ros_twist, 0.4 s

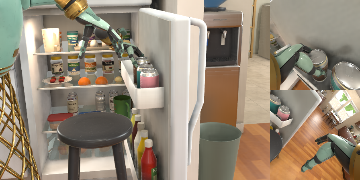R 391 -200 956, 0 0 -100, 100 0 0, 81, tips 13 -10 103, 18 89 104, 3 90 105. L 549 222 835, 50 -32 -81, -54 -84 0, 60, tips 12 -5 105, 18 -79 107, 3 -77 105. Camera 391 -1070 1110, 10 95 -28, 99 -11 -2

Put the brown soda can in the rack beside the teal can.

right_twist: {linear: {x: -0.001, y: -0.001, z: 0.000}, angular: {x: 0.00, y: 0.00, z: 0.00}}
right_gripper: {position: 0.081}
right_thumb: {thumb_x: 0.000, thumb_y: 0.000, thumb_z: 0.000}
right_index: {index_x: 0.000, index_y: 0.000, index_z: 0.000}
right_middle: {middle_x: 0.000, middle_y: 0.000, middle_z: 0.000}
left_twist: {linear: {x: -0.002, y: -0.001, z: -0.030}, angular: {x: 0.00, y: 0.00, z: 0.00}}
left_gripper: {position: 0.045}
left_thumb: {thumb_x: 0.000, thumb_y: 0.000, thumb_z: 0.000}
left_index: {index_x: 0.000, index_y: 0.000, index_z: 0.000}
left_middle: {middle_x: 0.000, middle_y: 0.000, middle_z: 0.000}
